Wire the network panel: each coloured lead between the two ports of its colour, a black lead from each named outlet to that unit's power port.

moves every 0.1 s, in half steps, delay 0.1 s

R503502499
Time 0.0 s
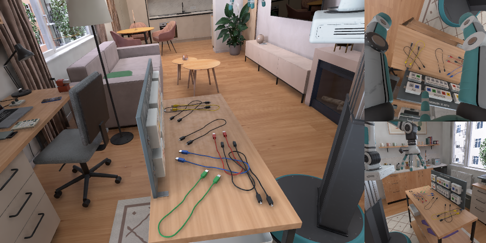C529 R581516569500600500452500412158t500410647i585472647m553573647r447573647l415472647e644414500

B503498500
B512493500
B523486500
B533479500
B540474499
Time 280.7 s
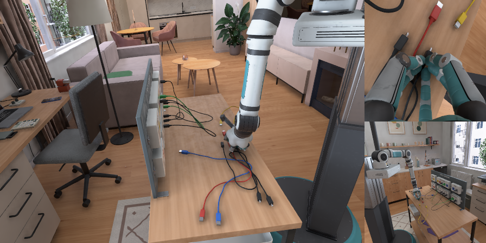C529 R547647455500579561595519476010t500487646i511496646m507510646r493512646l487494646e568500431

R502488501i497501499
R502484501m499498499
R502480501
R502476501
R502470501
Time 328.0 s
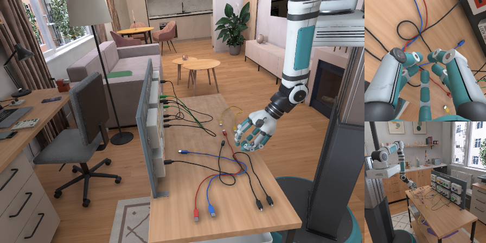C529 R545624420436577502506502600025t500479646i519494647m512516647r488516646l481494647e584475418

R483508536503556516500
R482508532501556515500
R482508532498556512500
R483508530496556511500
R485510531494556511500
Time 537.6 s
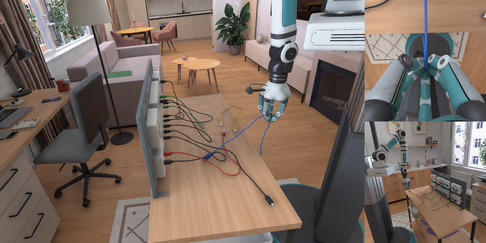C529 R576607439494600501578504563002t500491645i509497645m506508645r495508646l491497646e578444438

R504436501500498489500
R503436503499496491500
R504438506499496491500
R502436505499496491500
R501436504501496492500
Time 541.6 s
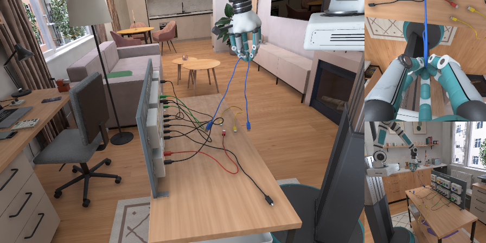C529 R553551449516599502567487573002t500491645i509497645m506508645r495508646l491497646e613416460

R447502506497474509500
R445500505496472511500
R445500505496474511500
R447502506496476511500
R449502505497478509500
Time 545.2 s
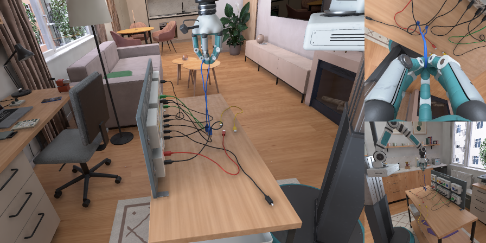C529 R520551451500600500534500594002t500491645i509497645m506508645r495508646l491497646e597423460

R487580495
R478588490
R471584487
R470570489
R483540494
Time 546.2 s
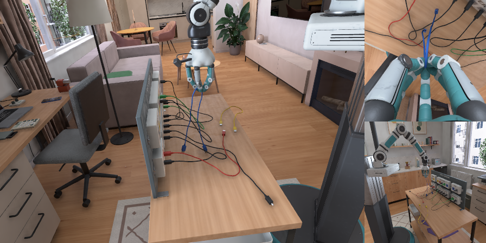C529 R512576448500600500534500594002t500491645i509497645m506508645r495508646l491497646e579438457

hold
hold
hold
hold
hold
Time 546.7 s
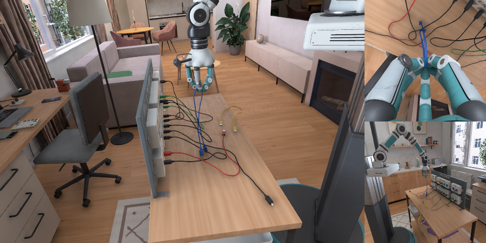C529 R512576448500600500534500594002t500491645i509497645m506508645r495508646l491497646e579438457

hold
hold
hold
hold
hold
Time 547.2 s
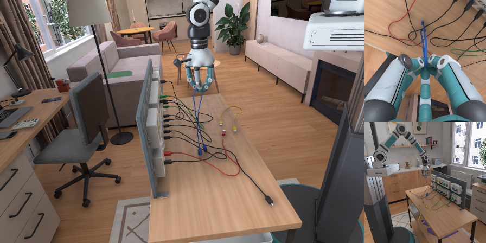C529 R512576448500600500534500594002t500491645i509497645m506508645r495508646l491497646e579438457

hold
hold
hold
hold
hold
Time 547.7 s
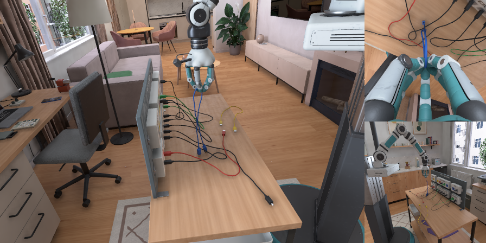C529 R512576448500600500534500594002t500491645i509497645m506508645r495508646l491497646e579438457

hold
hold
hold
hold
hold
hold
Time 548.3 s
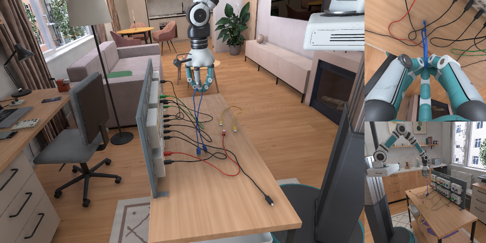C529 R512576448500600500534500594002t500491645i509497645m506508645r495508646l491497646e579438457

R504490501
R504478501
R504470499
R504464499
R506460500
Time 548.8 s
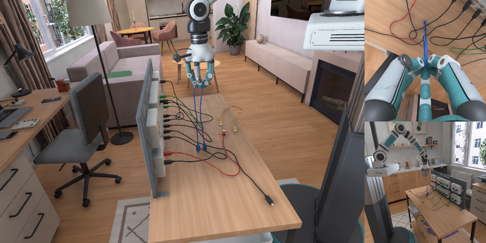C529 R512571448500600500534500594002t500491645i509497645m506508645r495508646l491497646e581436457

R508456501
R512452502502500501500
R513446505
R517442506501500503500
R524440511503500503500
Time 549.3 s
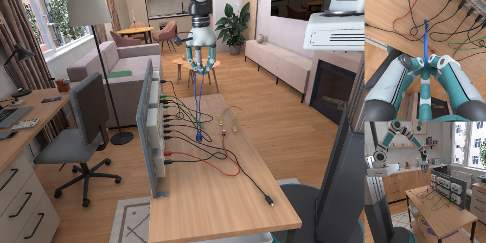C529 R514558449499600501534499594002t500491645i509497645m506508645r495508646l491497646e589429458

R529438519503500503500
R534438529503500503500
R537444543503500503500
R539450557505500504500
R537460569505500504500
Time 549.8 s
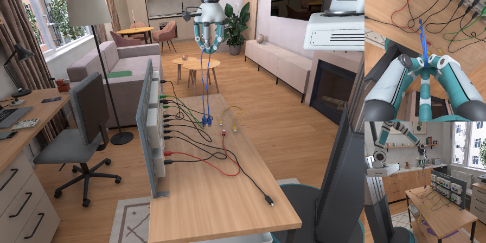C529 R522541457496600504534498594002t500491645i509497645m506508645r495508646l491497646e605419461

R532472576503502503500
R528482580504500501500
R523488583506500502500
R518492585
R517496587504500501500
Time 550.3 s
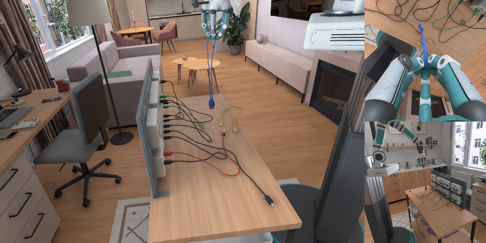C529 R530535478493599507535496594002t500491645i509497645m506508645r495508646l491497646e617415466

R513500588503500503500
R509502586503500503500
R507506587
R504508589504500501500
R502510588
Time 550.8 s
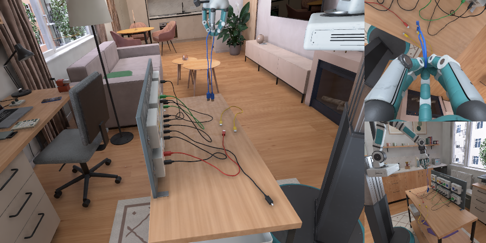C529 R532535502491599509535495594002t500491645i509497645m506508645r495508646l491497646e618415471

R500510587
R498512587
R495512585
R493514585
R492516586
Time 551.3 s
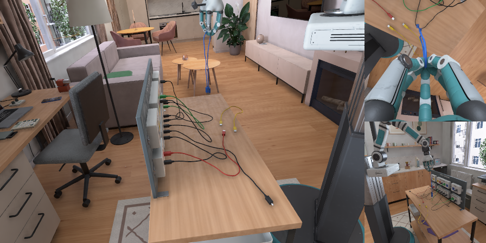C529 R531538523491599510535494594002t500491645i509497645m506508645r495508646l491497646e611418480

R492518586
R491518584
R487520583
R485522582
R483524581
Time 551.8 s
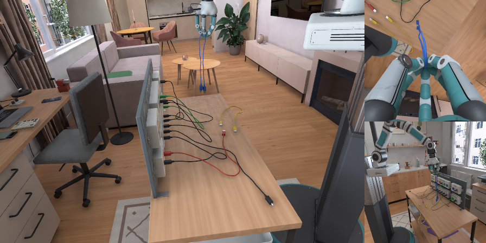C529 R527543549491599510535494594002t500491645i509497645m505508645r495507646l491497646e603425492

R482526579
R480528573
R480528567
R480530561
R480530555
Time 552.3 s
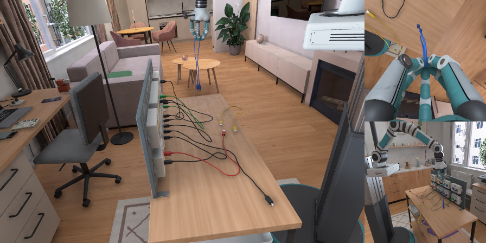C529 R521550569491599510535494594002t500491645i509497645m505508645r495508646l491497646e594437505

R482530549
R483530541
R483532534
R483532528
R486530521
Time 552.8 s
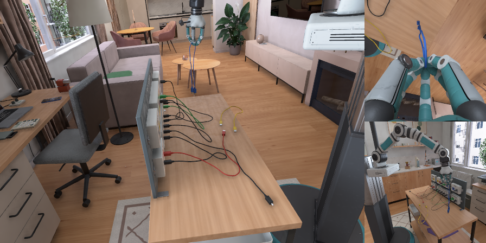C529 R515559581491599510535494594002t500491645i509497645m505508645r495507646l491497646e588449513

R488526515
R490524511
R492522505
R495518502
R497514501
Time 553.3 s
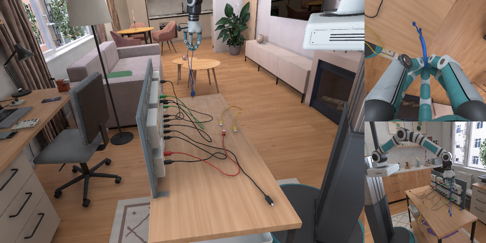C529 R512566585491599510535494594002t500491645i509497645m505508645r495507646l491497646e584457517

R500508500
hold
R502500501
hold
hold
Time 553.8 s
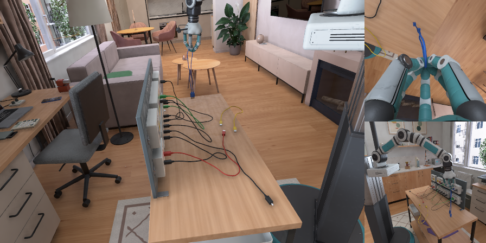C529 R511567585491599510535494594002t500491645i509497645m505508645r495507646l491497646e584459518

hold
hold
hold
hold
hold
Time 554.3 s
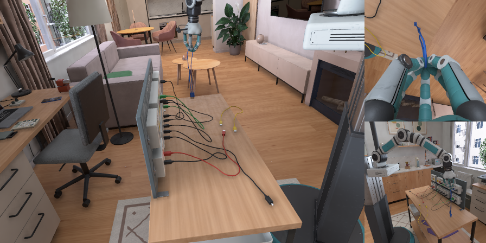C529 R511567585491599510535494594002t500491645i509497645m505508645r495507646l491497646e584459518

hold
hold
hold
hold
hold
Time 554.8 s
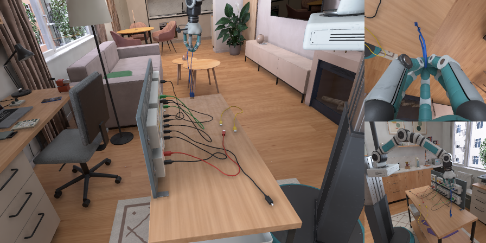C529 R511567585491599510535494594002t500491645i509497645m505508645r495507646l491497646e584459518

hold
hold
R511508517499514502500
R521514535499526504500
R525520543499530504500
R521522537499526504500
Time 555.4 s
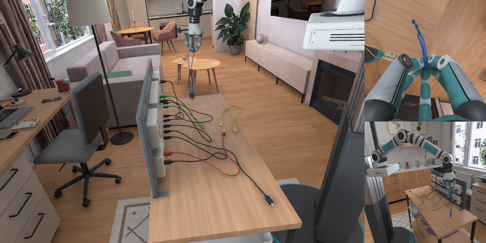C529 R514569590491599511546495588002t500491645i509497645m505508645r495507646l491497646e584460520

R513522522499516502500
R503522503
R487518489500498500500
R476514478500494500500
R472512473500494500500
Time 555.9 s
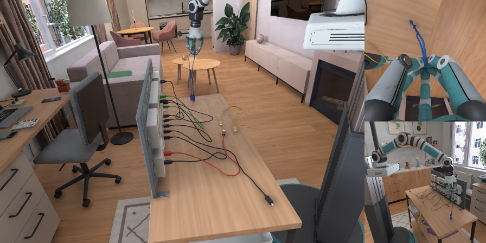C529 R514574593491599510554496584002t500491645i509497645m505508645r495507646l491497646e584465523

R473510469500494500500
R487516465499494497500
R504524459495496496500
R519526454494498498500
R527528448494500500500
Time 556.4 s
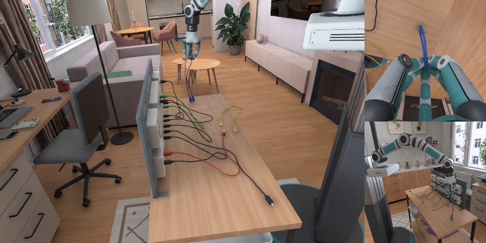C529 R510579584492599508550497587002t500491645i509497645m505508645r495507646l491497646e581467520

R531530443495500502500
R533536440495500502500
R533542438496502505500
R534550436496502505500
R535558434498502506500
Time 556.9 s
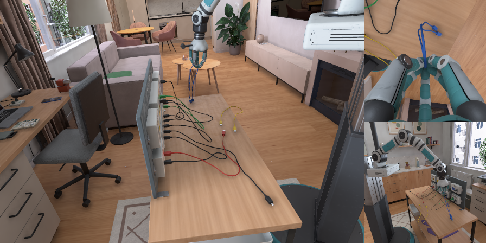C529 R518589567490599504551502586002t500491645i509497645m505508645r495507646l491497646e582459516

R533562433501504509500
R531566433503506510500
R530568434504506508500
R530572436506504506500
R529574438508504507500
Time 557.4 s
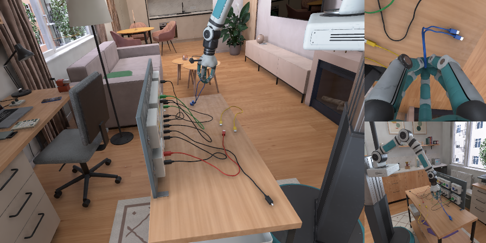C529 R526606549483598507554504584002t500491645i509497645m505508645r495507646l491497646e580459513

R529578438512502509500
R526580439514502507500
R525578443515500505500
R522572451517500506500
R521570454519498505500
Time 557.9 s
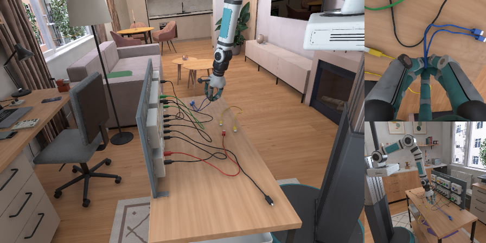C529 R532627533477596519555496583002t500491645i509497645m505508645r495508646l491497646e571469508

R518570456519496505500
R516562463518494504500
R512550472516494504500
R508530484511498504500
R504512495
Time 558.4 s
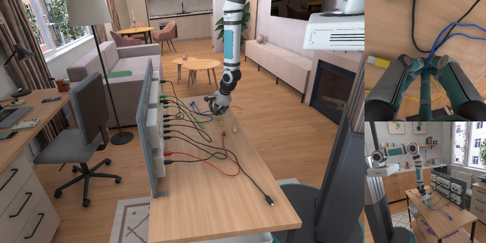C529 R536643524473590534552484584002t500491645i509497645m505508645r495507646l491497646e561485500

hold
hold
hold
hold
hold
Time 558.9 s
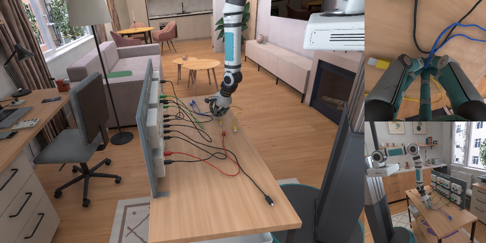C529 R535644524472590535553484583002t500491645i509497645m505508645r495507646l491497646e561487499

hold
hold
hold
hold
R503508499
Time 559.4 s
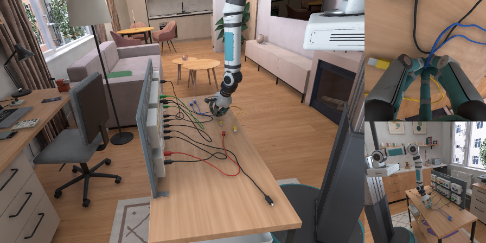C529 R535644524472590535553484583002t500491645i509497645m505508645r495507646l491497646e561487499

R502514501t500503497i492502494m496494495r505493494l508502494
R501512503t500491500i506498499m504505500r496505499l494498499
R502508505t500481501i517494501m511515502r489515501l483494501
R502506505t500482501i519495501m511516502r488516501l482494501
R502504505i515496502
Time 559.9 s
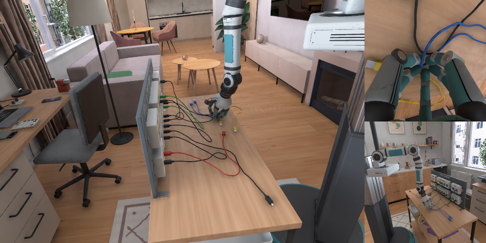C529 R535646524472590535553484583023t500478646i517494645m511515645r489515645l483494645e561489499

Rl492498501
R503500503
R501498503
R501496503
R502496501
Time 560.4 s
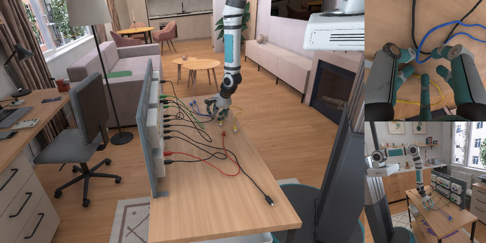C529 R535646525472590534553484583044t500470646i528491647m517524646r482524646l472491647e561489500

R504494501
R502492501
R502488501
R502480501
R502474501
